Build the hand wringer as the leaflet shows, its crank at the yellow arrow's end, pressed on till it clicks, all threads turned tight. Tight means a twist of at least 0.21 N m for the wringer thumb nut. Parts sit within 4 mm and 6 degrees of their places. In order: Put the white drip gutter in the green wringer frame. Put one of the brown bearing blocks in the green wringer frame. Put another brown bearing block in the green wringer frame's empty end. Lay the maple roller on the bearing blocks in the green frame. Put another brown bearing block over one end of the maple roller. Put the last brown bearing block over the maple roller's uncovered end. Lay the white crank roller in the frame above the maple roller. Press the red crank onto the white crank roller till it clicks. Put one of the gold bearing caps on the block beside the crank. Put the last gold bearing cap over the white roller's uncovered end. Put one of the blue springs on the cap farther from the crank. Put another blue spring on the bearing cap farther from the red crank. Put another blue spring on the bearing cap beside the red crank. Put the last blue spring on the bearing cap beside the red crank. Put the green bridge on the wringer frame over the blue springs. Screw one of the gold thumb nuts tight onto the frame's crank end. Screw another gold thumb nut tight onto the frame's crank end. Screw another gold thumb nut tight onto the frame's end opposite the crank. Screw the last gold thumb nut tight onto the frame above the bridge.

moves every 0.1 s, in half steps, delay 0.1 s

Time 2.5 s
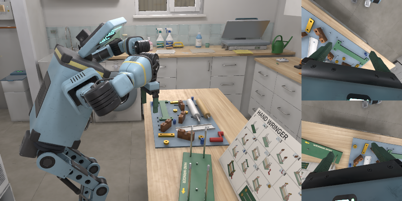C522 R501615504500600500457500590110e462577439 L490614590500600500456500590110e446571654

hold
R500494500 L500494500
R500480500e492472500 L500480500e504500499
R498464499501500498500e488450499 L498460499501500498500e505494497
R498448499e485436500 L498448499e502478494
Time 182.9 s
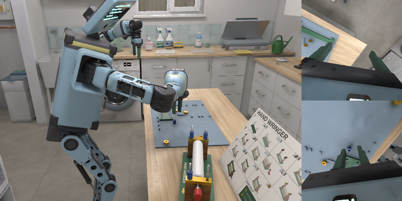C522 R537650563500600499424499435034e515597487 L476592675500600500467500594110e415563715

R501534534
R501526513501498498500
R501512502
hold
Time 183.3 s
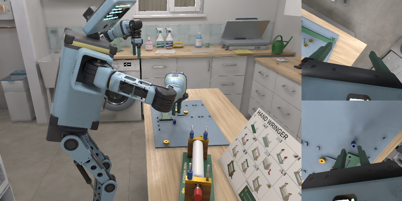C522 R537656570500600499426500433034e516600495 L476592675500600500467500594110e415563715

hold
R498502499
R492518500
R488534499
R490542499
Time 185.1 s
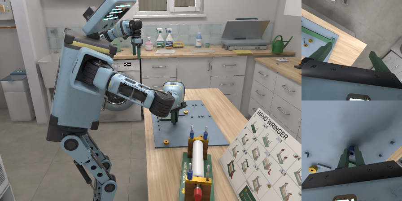C522 R535669569500600499426500433018e514607495 L476592675500600500467500594110e415563715

R499464481
R500458454500506500500
R498460425500510500500e486470430
R498458400500512500500e475462408
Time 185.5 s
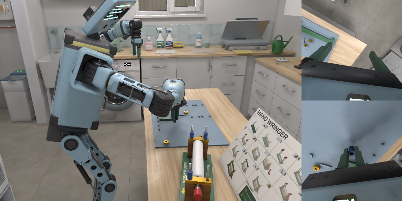C522 R535662563501600499424500435018e514604490 L476592675500600500467500594110e415563715

R496456385499514502500
R497454383499514502500
R497452381499516502500
R496452379499516502500
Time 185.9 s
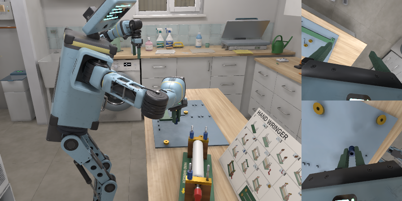C522 R535652538500600500417500444018e506596470 L476592675500600500467500594110e415563715

R496452379500514500500
R498452379500514500500
R498452379499516502500
R497452381499516502500
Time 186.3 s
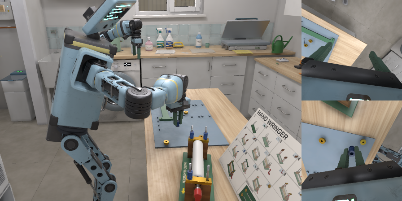C522 R534642512500600500412500453018e491586451 L476592675500600500467500594110e415563715

R499452382498514499500
R497452381498514499500
R498452379500516500500
R500456380500514500500
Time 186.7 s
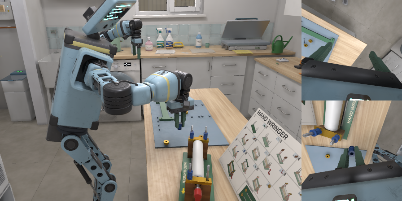C522 R534631486500600499407499464018e475577440 L476592675500600500467500594110e415563715

R502458378500514500500
R508464378500516500500e460488487
R517470378498516499500
R525478376498514499500
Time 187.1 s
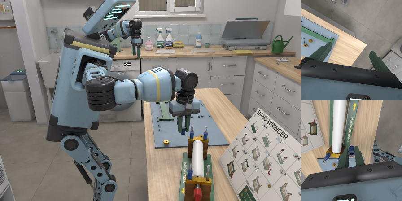C522 R535623459499600500403499475018e462571435 L476592675500600500467500594110e415563715

R534486377498514499500
R540494378498514499500
R542498383498512499500
R542500393498512499500
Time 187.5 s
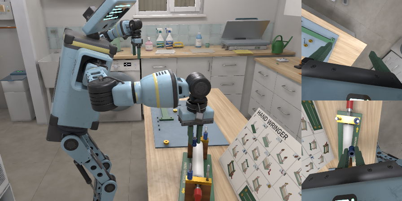C522 R542620433499600500401499485018e464572436 L476592675500600500467500594110e415563715

R536502412498510499500
R524512442496506501500
R515518469496504501500
R508514488498502499500
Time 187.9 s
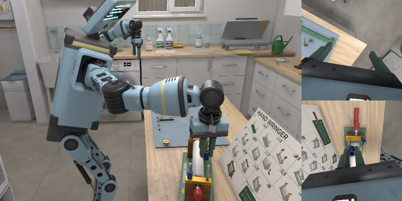C522 R548621417499600500400499491018e475575440 L476592675500600500467500594110e415563715

hold
hold
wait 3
R501500502
hold
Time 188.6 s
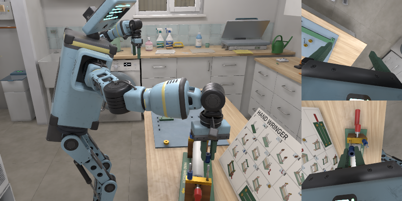C522 R549622416499600499400499492018e476576441 L476592675500600500467500594110e415563715

hold
hold
R500502500
R504506499
R507510498498500499500
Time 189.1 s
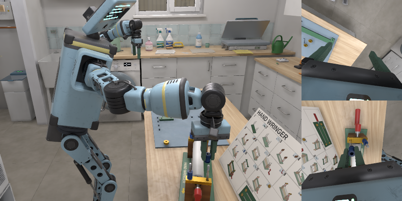C522 R549623416499600500400499492018e477576441 L476592675500600500467500594110e415563715

R506510500
R504510499
R502510501
R500512500
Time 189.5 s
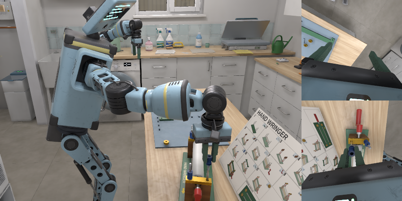C522 R550625416499600499400499492018e478577441 L476592675500600500467500594110e415563715

R500512500
R500512500
R502510501
R502510501
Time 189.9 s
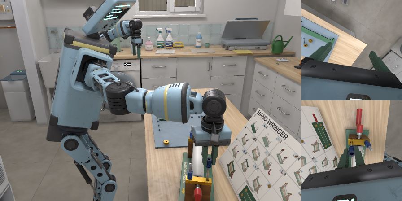C522 R550628416499600499400499491018e477577441 L476592675500600500467500594110e415563715

R500512500
R498512499
R500510500
R500510500
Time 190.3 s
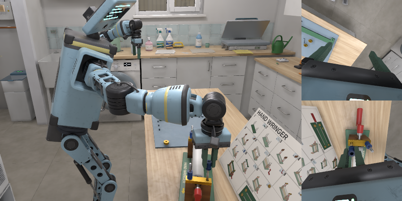C522 R550630416499600499400499491018e477577441 L476592675500600500467500594110e415563715

R500512500
R500512500
R500508500
hold
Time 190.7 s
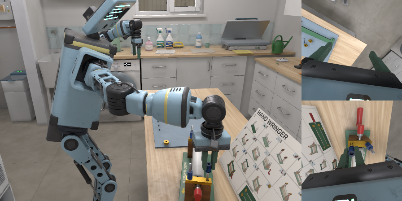C522 R550633416499600499400499491018e477578441 L476592675500600500467500594110e415563715

hold
R502518501
R502538501
R500544500
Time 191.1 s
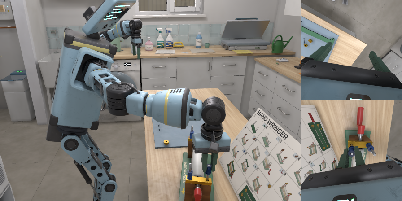C522 R551635416499600499400499491018e477578441 L476592675500600500467500594110e415563715

R501536498
R501520498
R500506500
R500500500498500499500
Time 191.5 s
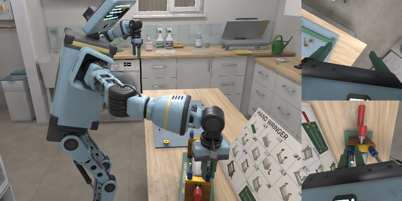C522 R550642416499600499400499491018e478580441 L476592675500600500467500594110e415563715

hold
hold
R501500498500500500513
hold
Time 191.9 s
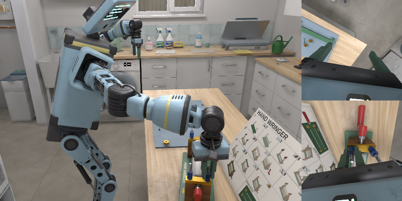C522 R550642416499600498400499491018e478579441 L476592675500600500467500594110e415563715

R500500500
hold
R500498500
R500480500
R500460500
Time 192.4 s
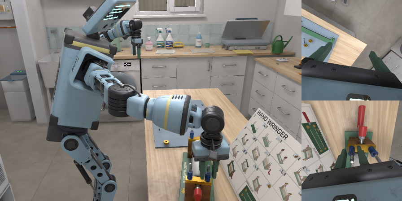C522 R550641416499600498400499491031e478579441 L476592675500600500467500594110e415563715

R500440500
R499430502
R498436506500498500500
R499454512498494499500
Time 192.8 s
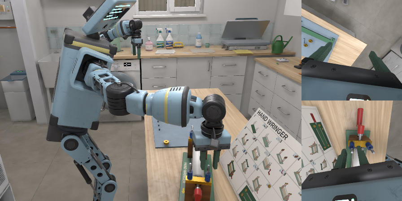C522 R550630416499600498400499491031e477577441 L476592675500600500467500594110e415563715

R498476529494486498500
R495492550491476495503
R492500576489466495500
R488500596486458492500
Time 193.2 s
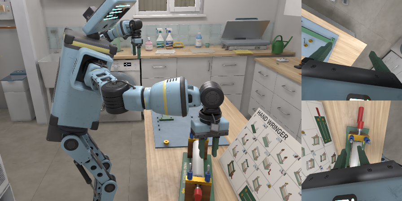C522 R550623422502600494402500481034e473575439 L476592675500600500467500594110e415563715

R488500613484450491500e465490484
R488500621482446489500
R490500626483446487500
R489502625483446487504
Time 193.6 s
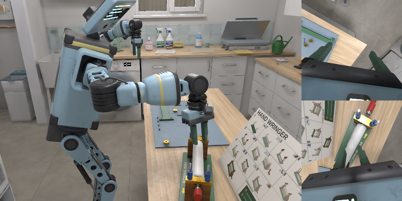C522 R548623445513598484415503448034e465572436 L476592675500600500467500594110e415563715

R490500628485444486500
R492498628488444484500
R491498630490444483500
R489500630491446481503
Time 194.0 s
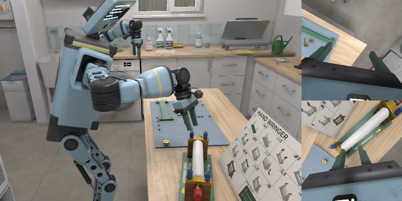C522 R545623472531593481443502418038e466572436 L476592675500600500467500594110e415563715

R491500632493446479500
R491500632495444480500
R489506632496444482500
R489510632498446485503
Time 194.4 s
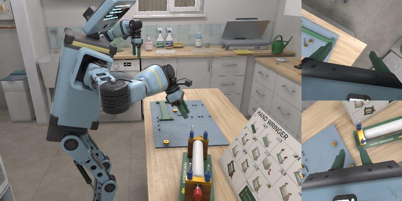C522 R543622501550586493482503402041e474576439 L476592675500600500467500594110e415563715

R487516631499446487500e562534540
R485522633499444489500e564534547
R483526632500446494500e565532549
R481530632501446498503e563538557
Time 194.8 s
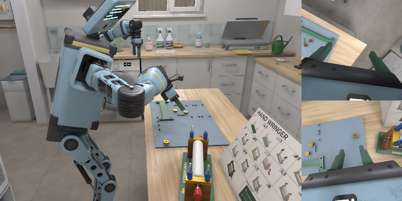C522 R539626533557581517528500404044e491585451 L476592675500600500467500594110e415563715

R484532628501446498500e560542562
R482536628502446499500e554542567
R480536627502446501500e553538572
R480534627500446500503e551534580
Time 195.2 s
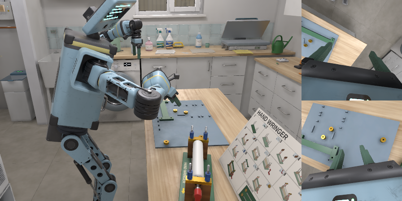C522 R536633558548580535559500420047e501592461 L476592675500600500467500594110e415564715

R478536625500448500500e546532583
R478536627502448501500e540528588
R478536625502448501500e537524593
R478536625502446501503e531520598
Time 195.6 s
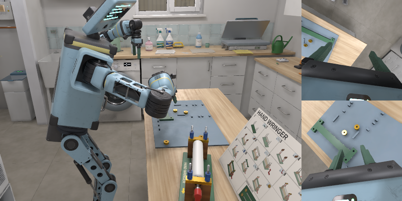C522 R531641585530580551586500449050e511599480 L476592675500600500467500594110e415563715

R479536623502446501500e528518603
R480532619502448499500e521512605
R482532605500454500500
R486526588500464500500
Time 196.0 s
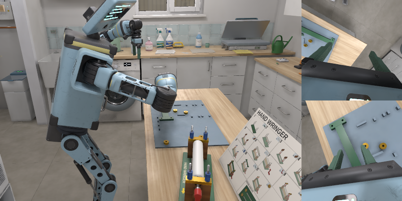C522 R525649612507580559599501487053e517603502 L476592675500600500467500594110e415564715

R491532556502476501500
R497534526502488501500
R500522506
hold
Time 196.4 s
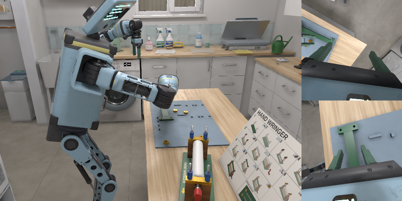C522 R523655625495580560600501507053e517606515 L476592675500600500467500594110e415563715

hold
hold
R499518498
R494538498
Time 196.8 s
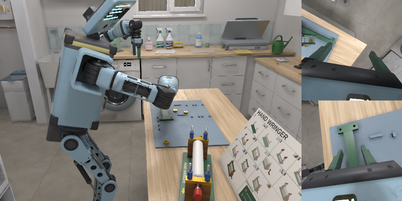C522 R523656626495580560600501507053e517606516 L476592675500600500467500594110e415563715

R490552497499500498500
R492552500
R496546499
R500534500
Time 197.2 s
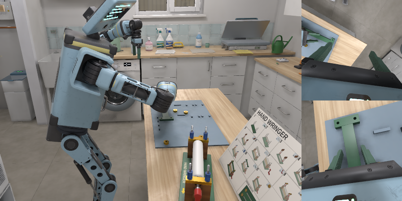C522 R521667625496580559600500507053e515611516 L476592675500600500467500594110e415563715

R500518500
hold
hold
R500500500500500500460
R500500500500500500460
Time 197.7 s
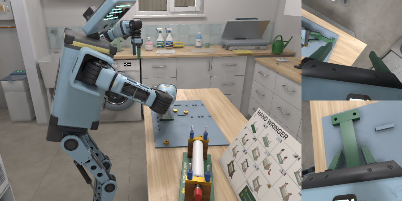C522 R521670625496580560600500507053e514613516 L476592675500600500467500594110e415563715

R500500500500500500460
R500500500500500500460
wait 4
R502484494
R500468484
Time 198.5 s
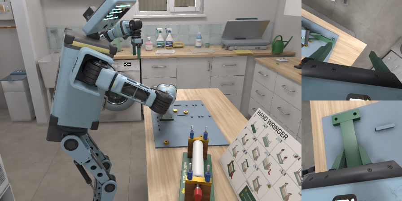C522 R521670625496580560600500507040e514613516 L476592675500600500467500594110e415563715

R503458459500502500500
R504460433500504500500e506472431
R506460408e502470409
R506460396500504500500e493468397
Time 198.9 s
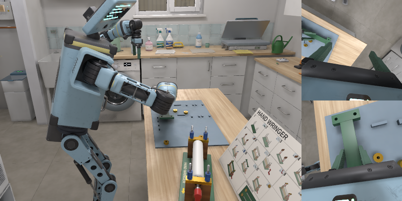C522 R522662614497580560600500505040e515608502 L476592675500600500467500594110e415563715

R506460388499504502500e484468390
R506456386499504502500e476462390
R507458384500504500500e467460392
R508458386500504500500e456458395
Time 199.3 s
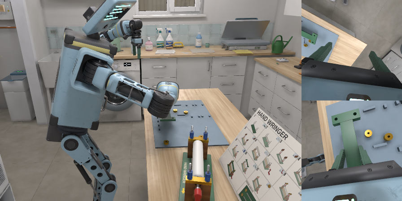C522 R523655593498580559600500502040e512602484 L476592675500600500467500594110e415564715

R506458386500504500500e449456399
R506458386500504500500e441452403
R507460384499506502500e434454409
R509456384e426452415
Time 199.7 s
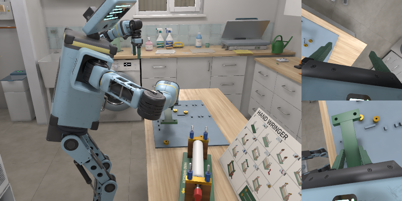C522 R524647568501580560600500499040e501593462 L476592675500600500467500594110e415564715

R507458384500504500500e421452425
R509458384500506500500
R509458384500506500500
R508456386500504500500
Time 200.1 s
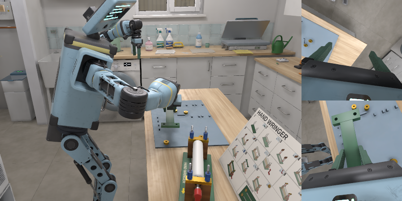C522 R526638543502580560600500495040e484583445 L476592675500600500467500594110e415564715

R509458384500504500500
R509458382500506500500
R511460383500506500500
R515464384500506500500
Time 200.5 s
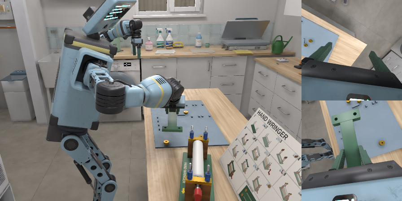C522 R528629519504580560600501492040e467574436 L476592675500600500467500594110e415563715

R524470382e456490488
R532474382498504499500
R540482384498506499500
R544492385498506501500
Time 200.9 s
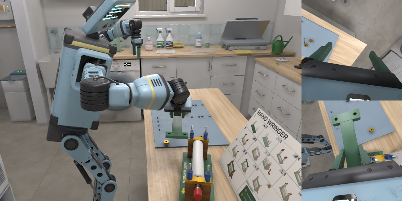C522 R533623494506580560599500489040e457571434 L476591675500600500467500594110e414563715

R549494389500506500500
R550496391500506500500
R545498404
R538500423498504499500
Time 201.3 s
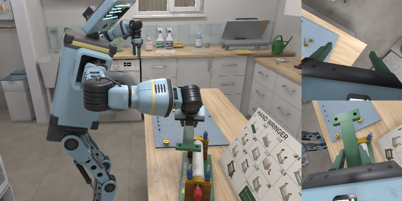C522 R542621470508580560599501485040e461572435 L476592675500600500467500594110e415563715

R526510451498504499500
R516516473
R507512489
hold
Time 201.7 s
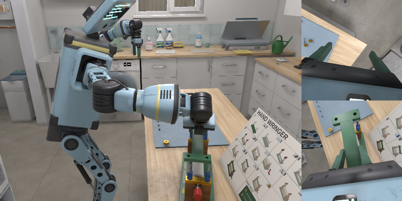C522 R548623458509580559599501483040e467574436 L476592675500600500467500594110e415563715

hold
R498498499
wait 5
R500500500
R502504501498500499500
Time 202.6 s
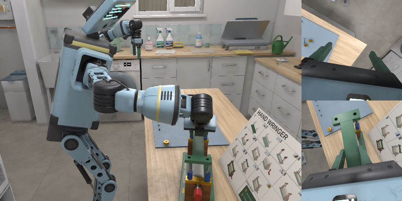C522 R549624458509580559599501483040e467574437 L476592675500600500467500594110e415563715

R504506499
R506506500498500499500
R504508501
R502508501
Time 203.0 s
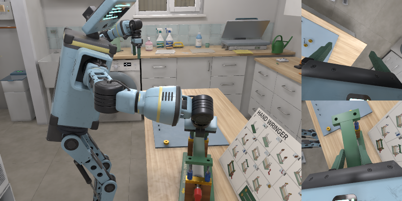C522 R549626458509581558599501483040e468574437 L476592675500600500467500594110e415563715

R500508500
R500508500
R500510500
R500510500
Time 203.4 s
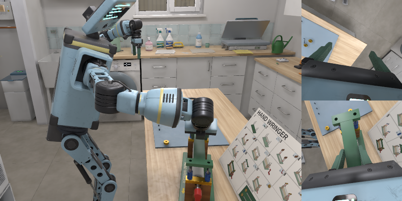C522 R550628458509581558599501483040e468574437 L476592675500600500467500594110e415563715

R500508500
R500508500
R500508500
R498510499
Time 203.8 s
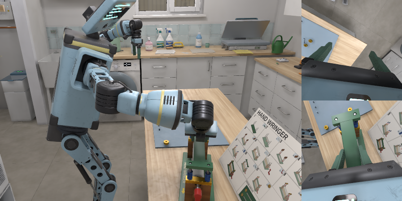C522 R550631458509581558599501483040e469575437 L476592675500600500467500594110e415563715

R498508499
R500508500
R500508500
R501510498
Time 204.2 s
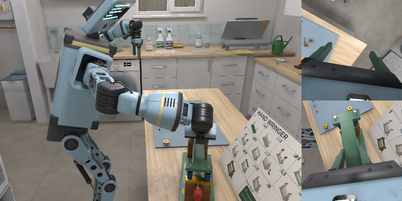C522 R550633458509581558599501483040e469575437 L476592675500600500467500594110e415563715

R499510498
R498508499
hold
hold
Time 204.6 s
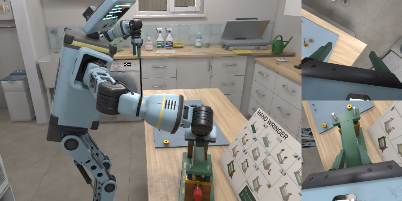C522 R550636458509580559599501483040e470575437 L476592675500600500467500594110e415563715

R500500500498500499513
hold
hold
hold
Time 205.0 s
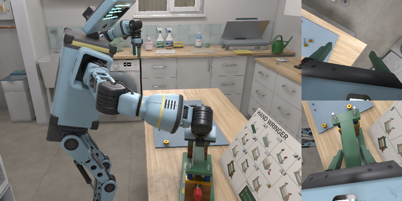C522 R550636458509581558599500483053e470575437 L476592675500600500467500594110e415563715

R500494500
R500476500
R500458500
R498448501
R497454510500498500500
